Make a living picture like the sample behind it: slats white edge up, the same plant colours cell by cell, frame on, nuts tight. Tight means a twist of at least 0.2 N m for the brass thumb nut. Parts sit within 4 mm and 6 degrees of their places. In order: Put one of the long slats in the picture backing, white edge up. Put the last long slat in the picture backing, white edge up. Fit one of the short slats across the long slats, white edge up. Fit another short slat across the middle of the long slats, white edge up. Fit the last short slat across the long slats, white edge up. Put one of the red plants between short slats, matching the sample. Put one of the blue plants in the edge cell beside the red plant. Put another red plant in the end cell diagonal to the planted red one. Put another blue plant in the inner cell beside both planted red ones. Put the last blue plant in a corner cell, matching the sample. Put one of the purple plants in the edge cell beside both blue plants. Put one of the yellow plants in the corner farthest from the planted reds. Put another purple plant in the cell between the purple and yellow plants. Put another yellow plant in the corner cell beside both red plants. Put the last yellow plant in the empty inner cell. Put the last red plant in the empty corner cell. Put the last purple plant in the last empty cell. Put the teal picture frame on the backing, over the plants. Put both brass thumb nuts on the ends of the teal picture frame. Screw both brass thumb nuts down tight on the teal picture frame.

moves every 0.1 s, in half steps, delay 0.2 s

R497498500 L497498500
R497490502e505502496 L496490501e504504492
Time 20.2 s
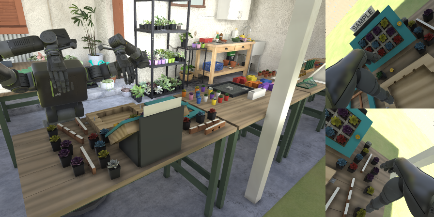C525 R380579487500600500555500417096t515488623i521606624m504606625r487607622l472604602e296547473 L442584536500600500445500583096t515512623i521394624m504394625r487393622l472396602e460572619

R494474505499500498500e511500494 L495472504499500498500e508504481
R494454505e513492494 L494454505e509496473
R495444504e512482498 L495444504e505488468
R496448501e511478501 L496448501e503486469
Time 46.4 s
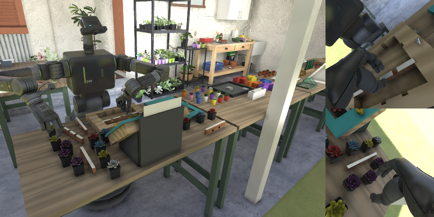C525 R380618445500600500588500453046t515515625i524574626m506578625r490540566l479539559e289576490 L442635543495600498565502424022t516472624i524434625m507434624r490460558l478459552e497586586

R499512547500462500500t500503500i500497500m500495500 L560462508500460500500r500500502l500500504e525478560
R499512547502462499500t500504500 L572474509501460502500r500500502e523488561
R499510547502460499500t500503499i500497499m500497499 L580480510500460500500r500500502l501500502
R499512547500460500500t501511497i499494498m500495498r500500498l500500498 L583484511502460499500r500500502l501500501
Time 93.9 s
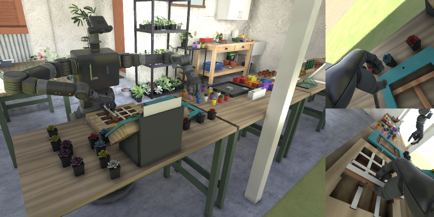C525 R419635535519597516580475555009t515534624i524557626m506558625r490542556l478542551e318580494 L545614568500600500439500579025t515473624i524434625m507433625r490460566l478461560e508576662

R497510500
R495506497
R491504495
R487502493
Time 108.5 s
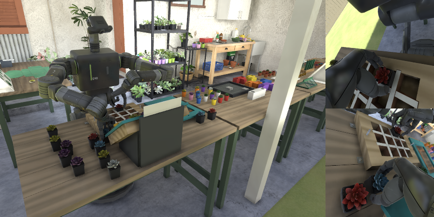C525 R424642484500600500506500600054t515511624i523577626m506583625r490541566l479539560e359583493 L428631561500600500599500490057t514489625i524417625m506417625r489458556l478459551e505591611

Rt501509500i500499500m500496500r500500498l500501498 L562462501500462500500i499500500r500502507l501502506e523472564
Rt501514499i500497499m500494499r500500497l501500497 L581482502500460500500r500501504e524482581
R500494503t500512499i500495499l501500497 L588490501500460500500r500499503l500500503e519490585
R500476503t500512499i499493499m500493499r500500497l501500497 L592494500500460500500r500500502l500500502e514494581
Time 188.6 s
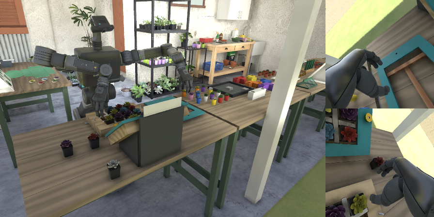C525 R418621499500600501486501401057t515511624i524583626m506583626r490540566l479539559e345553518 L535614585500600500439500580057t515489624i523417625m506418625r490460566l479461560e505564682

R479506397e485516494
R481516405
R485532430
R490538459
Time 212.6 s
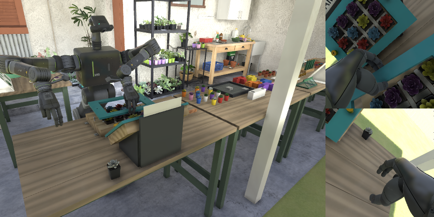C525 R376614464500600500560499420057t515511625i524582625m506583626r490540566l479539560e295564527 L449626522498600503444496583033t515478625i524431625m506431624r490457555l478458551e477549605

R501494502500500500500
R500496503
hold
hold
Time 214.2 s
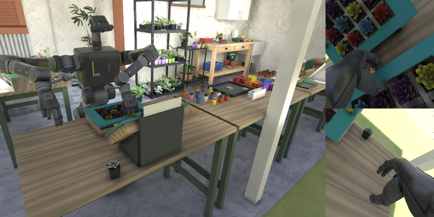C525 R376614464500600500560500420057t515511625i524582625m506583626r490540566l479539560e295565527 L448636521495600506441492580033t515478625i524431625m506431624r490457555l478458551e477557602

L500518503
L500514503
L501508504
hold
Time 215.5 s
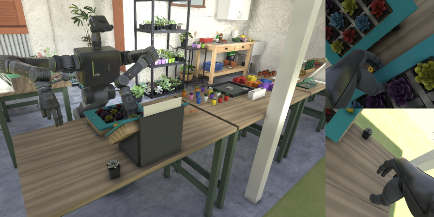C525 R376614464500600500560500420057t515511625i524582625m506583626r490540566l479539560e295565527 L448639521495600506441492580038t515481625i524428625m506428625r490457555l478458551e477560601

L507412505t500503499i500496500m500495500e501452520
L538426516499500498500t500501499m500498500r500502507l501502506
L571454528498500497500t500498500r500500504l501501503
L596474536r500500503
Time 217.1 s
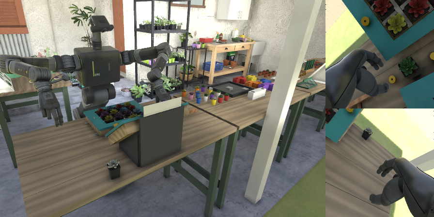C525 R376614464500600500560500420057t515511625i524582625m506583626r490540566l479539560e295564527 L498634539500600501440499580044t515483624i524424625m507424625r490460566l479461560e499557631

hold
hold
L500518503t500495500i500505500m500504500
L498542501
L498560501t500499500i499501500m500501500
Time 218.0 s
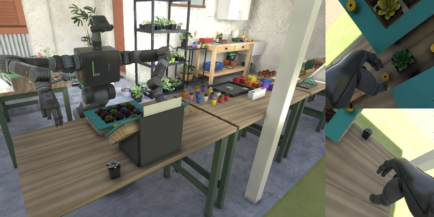C525 R376614464500600500560500420057t515511625i524582625m506583626r490540566l479539560e295565527 L498648539500600500439500580031t515475623i523429625m506429624r490460566l479461559e500566629

Lt500502500i500499500m500500501r500499500l501500500
Lr500500501l500500501
Lt499510502m500496501
Lt500504501
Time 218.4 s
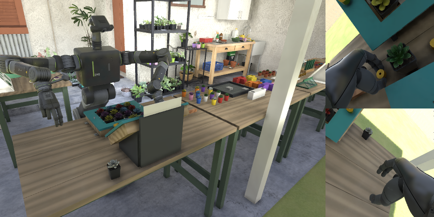C525 R376614464500600500560500420057t515511625i524582625m506583626r490540566l479539560e295565527 L498651539500600500439500580025t516472623i523432625m506432625r490460565l479461559e500567628

R514500512500504500500t500505500i500494500m500494500 Lt500496501i500504501m500505500
R538506526500512500500t500511500i500489500m500489500 Li500504500
R567512542500520500500t500503500i500499500m500498500e543476481 Lt500494500i500505500m500505500
R585516552500528500500t500509499i499496500m500496499r500500498l500501498 Lt500494500i500506500m500506500
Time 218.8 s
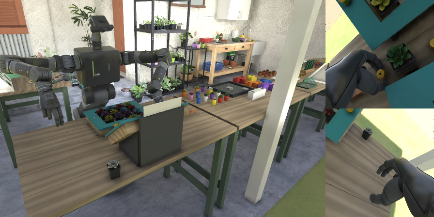C525 R379615466500600500558500418047t515515625i524577625m506577626r490540566l479539560e297564526 L498651539500600500439500580028t515475625i524432626m506433626r490460566l478461560e500567628

R596516559500532500500t500502500i500497500m500496500r500499500l500501500 Lt500495500i500505500m500506500
R599518559500532500500t500504500i500495500r500500501 Lt500498500i500506500m500506500
R599520559500532500500t500502500i500498500m500498500r500500501e606474472 Lt500500499i500506499m500500499
R599520559500532500500t500511498i499495499m500496498r500501498l501500499e615476477 Lt500492498i500503499m500504498
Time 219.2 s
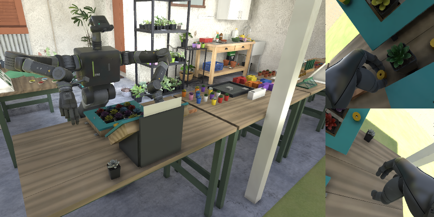C525 R397619477500600500540500408037t515520624i524572625m506572626r490540566l478539559e311558521 L498650539500600500439500580020t515472625i524437626m506437626r490460566l478461560e500567628

R597518561500532500500t500501500i500499500m501500500r500500499l501499500e623482484 Lt501483495i499504498m500506497r500500497l501500497
R597518561500532500500r500500501e623488491
R597518561500534500500r500500501e630496499 L500486503t502486496r500500497
R597520561500534500500e636500509 L501468504i499505498m499508497r500500497l501500497
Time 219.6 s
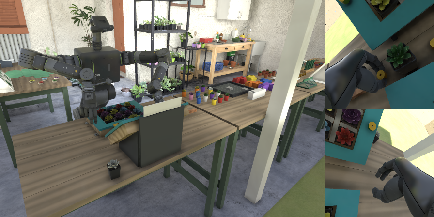C525 R414623487500600500522500402029t515526624i523570625m506570625r490540565l479539559e328555518 L498651539500600500439500580018t515471624i524438625m507437626r490460564l479461558e500567628

R597520561500532500500e635510518 L515450522i499506498
R597516558499532498500e632516528 L537436547t501487497r500500497
R596518559499532498500e627522537 L555438572r500500497l500500498
R596518559500532500500e628528549 L562440581e527482598
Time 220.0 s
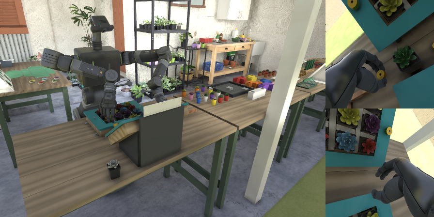C525 R437628500500600500496500400034t515522624i524571625m507571626r490540566l479539559e362556521 L501642543501600500439500580018t516470624i524438625m506437626r490460560l479461555e502562634

R596520559500532500500e623536558 L565444584t500486496r500499498l500499498e524502604
R596520556500532500500 L566444583t501484495i499507498e518504606
R588518553499528498500e605560567 L565442581t501483495i499508498m500509496r499499499l500499499e512498598
R575512545499524498500e585568565 L565440581t501482494m500510496r499499499l500499499e502494593
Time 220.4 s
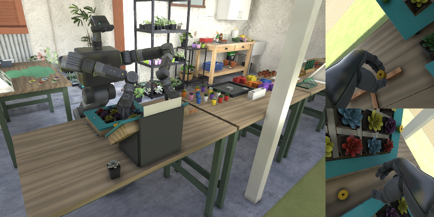C525 R454631510500600500476500403034t515522624i524571625m507571626r490540566l479539559e381560528 L513633557500600500439501580017t516470624i524438625m506437626r491460558l479460553e506560650

R548512531502518499500e560558549 L563442583e500500590
R521504514e531528529 L562442581r500499499l500499499e493504585
L557448575e492508570
L546456561e492510555
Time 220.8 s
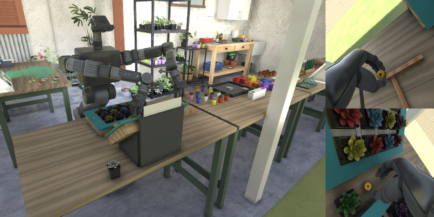C525 R468634518500600501461500408034t515522624i524571625m507571626r490540566l479539559e399572542 L528620576500600500439500580017t516470624i524438625m507437626r490459557l478459552e506560674

L531470542r500498499e495508535
L513484520e497502515
hold
hold
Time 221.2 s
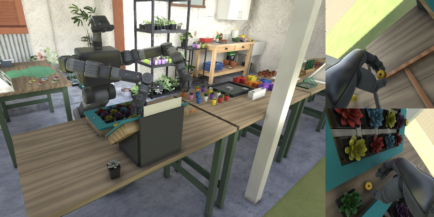C525 R468634518500600500461500408034t515522624i524571625m507571626r490540566l479539559e399572542 L536614585500600500439500580017t516470624i524438625m507437626r490457556l478458551e505561682

Lt500488497i499505498m499508497
hold
hold
R496496501 L496496498
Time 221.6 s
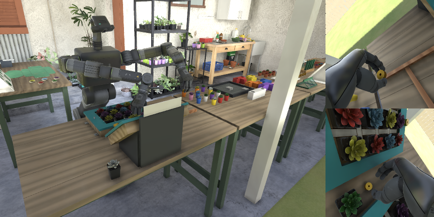C525 R468634518500600501461500408034t515522624i524571625m507571626r490540566l479539559e399573541 L536614585500600500439500580017t515470625i524438625m506437626r490457556l478458551e505561682

R494496499
L494496499
hold
hold
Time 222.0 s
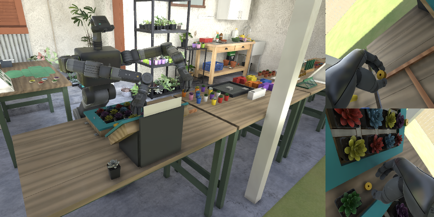C525 R468634518500600500461500408034t515522624i524571625m507571626r490540566l479539559e399572541 L535614585500600500439500580017t515470625i524438625m506437626r490457556l478458551e505561682

hold
R497520500
R496544498e507544502
R496562498e501566502
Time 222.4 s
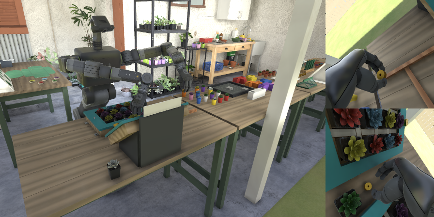C525 R468634518500600500461500408034t515522624i524571625m507571626r490540566l479539559e399572541 L535614585500600500439500580017t515470625i524438625m506437626r490457556l478458551e505561682

R496562498499500498500e502568503
R497554500e503560507
R498540501e505546509
R498522501e505528509
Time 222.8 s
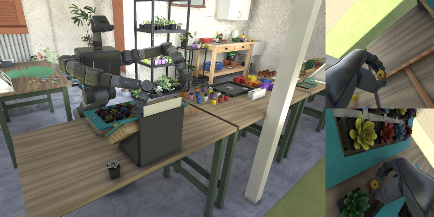C525 R468647517500600500461500408034t515522624i524571625m507571626r490540566l479539559e399583541 L535614585500600500439500580017t515470625i524438625m506437626r490457556l478458551e505561682

hold
L497496500
hold
R496498501
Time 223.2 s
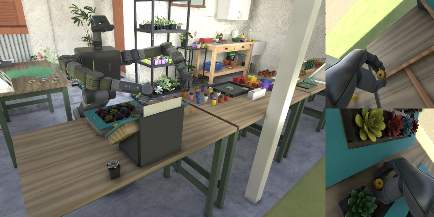C525 R468651518500600500462500408034t515522624i524571625m507571626r490540566l479539559e399589542 L535614585500600500439500580017t515470625i524438625m506437626r490457556l478458551e505561682

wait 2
Rt500506500i500495500m500494500
R497498500500502500500
Ri500495500m500494500
Rt500505500i500495500m500494500
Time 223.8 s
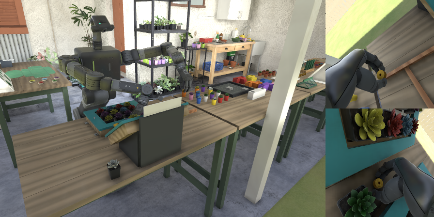C525 R468651518500600500462500408032t515523624i524570625m507570626r490540566l479539559e399589542 L535614585500600500439500580017t515470625i524438625m506437626r490457556l478458551e505561682

Ri500495500m500494500
Rt500499500i500495500m499499500
Rt500504499i500498500m499497499
Rt501512497i499496499m499495498r500500498l500501498 L497498500500502500500
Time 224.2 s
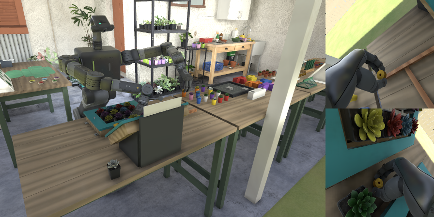C525 R468651517500600500461500408020t515528625i524564626m507564626r490540566l479539559e399589542 L535614585500600500439500580017t515470625i524438625m506437626r490457556l478458551e505561682

Rt501519495i499494498m500492497r500500497l500500497
R497494502t501517495m500493497r500500497
R497476502i499492497m500492496r500500497l501500497
R497450500t501516495m500491496r500500497 Lt501486496
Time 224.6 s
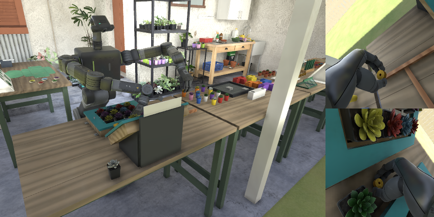C525 R468651517500600500461500408018t515529625i524563626m506563626r490540564l479539558e399589542 L535614585500600500440500580017t515470625i524438625m506437626r490457556l478458551e505561682

R497418500500498500500i498491497r500500497l501501498
R493398503500496500500t502517495r500500497l500500498
R472398520500486500500t502518495l500500498e468442464
R449412536500474500500r500501497l500500498e444442445
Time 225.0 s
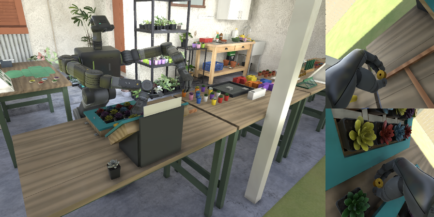C525 R468642518500600500461500408018t515530624i524562625m507562625r490540561l479539555e398585541 L535614585500600500440500580017t515470625i524438625m506437626r490457556l478458551e505561682

R432442546500464500500t502519494l500501498e431442442
R423464551500460500500e425450447 L492494499500498500500
R423486554500458500500e428452458 L471500495
R423494554501458502500r499501499l500501499e430460464 L444506488
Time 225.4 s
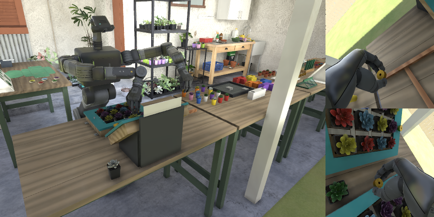C525 R460625524501600499476500403018t515530625i524562625m507562625r490541557l479540552e388573531 L535614585500600500440500580017t515470625i524438625m506437626r490457556l478458551e505561682

R422498547501458502500e435472470 L418508481
R422500540501458502500 L403510478
R423500528501458502500r500502499l500501500 L396510476
R423500518501458502500 L394510477t501485496i498506499
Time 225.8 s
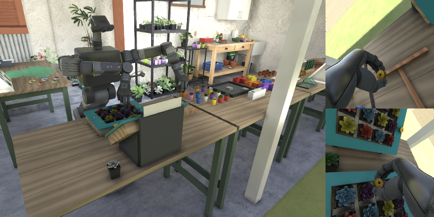C525 R445623534500600499505499400018t515530624i524562625m507562625r490542556l478541551e373565523 L526615583500600500439500580017t515470625i524438625m506437626r490457556l478458551e505560681

R425498506501458502500 L393510475t502483495i498507498m500509496e502480458
R425498496501460502500 L393510475t502481494i498508498m500510496e501476450
R425498480500460500500e381514482 L394512477e499478442
R425498467500458500500 L394512477t501482494e498478433
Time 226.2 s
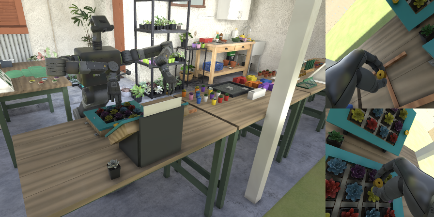C525 R428624538500600499537499407018t515530624i524562625m507562625r490543556l478542551e351564516 L502618577500600500439500580017t516470625i523438625m506437626r490457556l478458551e505556672

R425498457500458500500 L394512477e494482423
R426498452500460500500 L396510476t501485495i499507498m500509496e489478416
R426500449500460500500 L396512476t501483495e485484407
R432502450500460500500 L403514478t501482495i499508498m499510496e480486408
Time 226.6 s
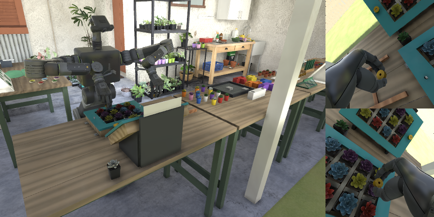C525 R415623532500600499559499420018t515530624i524562625m507562625r490543556l478542551e330567515 L484621573500600500439500580017t516470624i523438625m506437626r490457556l478458551e505553661

R448510460500464500500 L422520483t501484495i499506498m499509496e482492423
R464516475500468500500 L448524490t500486496m499508497
R484512490500452500500 L476516496t500487496i499505498
R496504498498430501500
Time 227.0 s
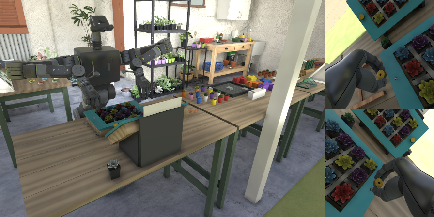C525 R401625522500600500579499438018t515530624i524562625m507562625r490543556l478542551e304571521 L465624568500600500439500580017t516470624i523438626m506437626r490457556l478458551e501550643

R501498502498416501500
R500496503500414500500 L501498504
R500496503500414500500
R501498502499412498500
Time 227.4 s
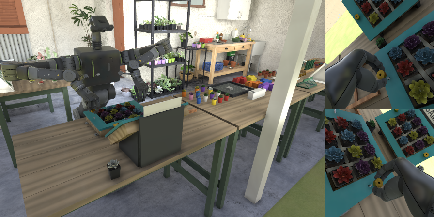C525 R399627521500600500599500484018t515530624i524562625m507562625r490543556l478542551e298573524 L462626567500600500439500579017t515470624i523438625m506437626r490457556l478458551e500551639

R501498502499408498500
R500498503500402500500
R501498504498398501500
R501498504500394500500
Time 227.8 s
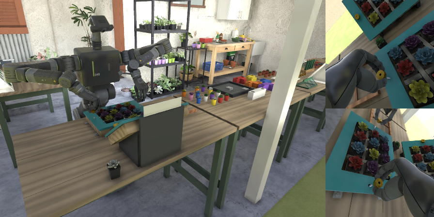C525 R399627520500600500590500544018t515530624i524562625m507562625r490543556l478542551e305576521 L462626567500600500439500580017t515470624i523438625m506437626r490457556l478458551e500551639

R501498504500392500500
R500498503500392500500
R500496503498398501500e594492484
R500496503498428501500
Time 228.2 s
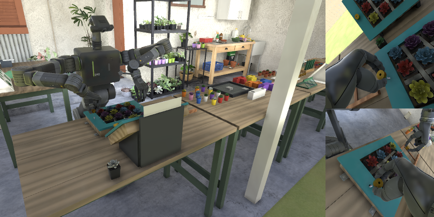C525 R400627521500600500537500593018t515530624i524562625m507562625r490543556l478542551e322578515 L462626567500600500439500580017t515470624i523438625m506437626r490457556l478458551e500551639

R500496503498466501500
hold
hold
hold
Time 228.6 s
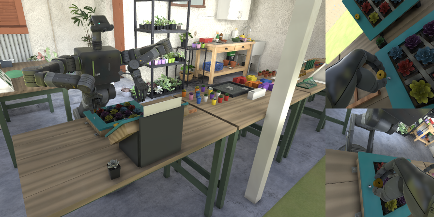C525 R400627521500600500496500600018t515530624i524562625m507562625r490543556l478542551e331577514 L462626567500600500439500580017t515470624i523438625m506437626r490457556l478458551e500551639

hold
hold
R502498503 L502498503
R502498503 L504500502
hold
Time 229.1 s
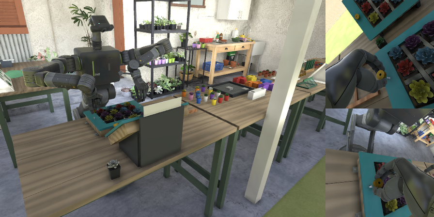C525 R399627521500600500497500600018t515530624i524562625m507562625r490543556l478542551e331577514 L462626567500600500439500580017t515470624i523438625m506437626r490457556l478458551e500551639

hold
hold
R499516498 L498514504
R496534495 L497530505
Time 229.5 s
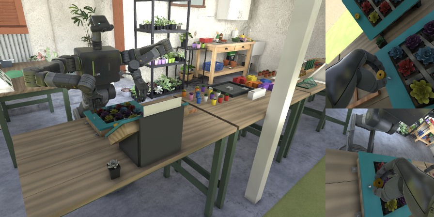C525 R400627521500600500497500600018t515530624i524562625m507562625r490543556l478542551e331577514 L462627567500600500439500580017t515470624i523438625m506437626r490457556l478458551e501551640

R498536497e500510500 L497532502
R500522500 L498522501
R500510503 L500510503
R499504506 L499504506
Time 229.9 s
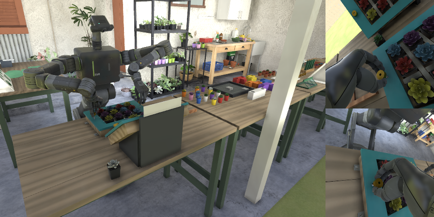C525 R400632520500600500497500600018t515530624i524562625m507562625r490543556l478542551e331579514 L462631568500600500439500580017t515470624i523438625m506437626r490457556l478458551e501554638

R498502504 L498500504
R497504502t501518494i498490497m499492498 L497502500
R497504500 L497504500
R499502498 L500502500
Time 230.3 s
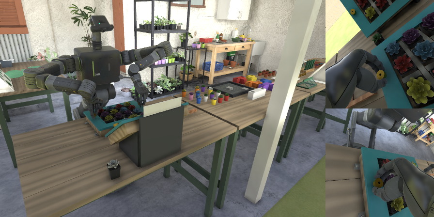C525 R400634520500600500497500600018t515530624i524562625m507562625r490543556l478542551e331579514 L462633568500600500439500580017t515470624i523438625m506437626r490457556l478458551e501555638

R500500500 L501500502
hold
L500498503
hold
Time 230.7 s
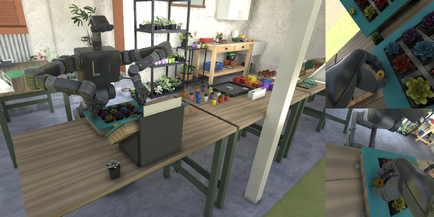C525 R400635520500600500497500600018t514531624i523563626m506563626r490543556l478542551e331580514 L462634568500600500439500580017t515470624i523438625m506437626r490457556l478458551e501556637

hold
Rt503517495m500490496
hold
L498498501
Lt499487497
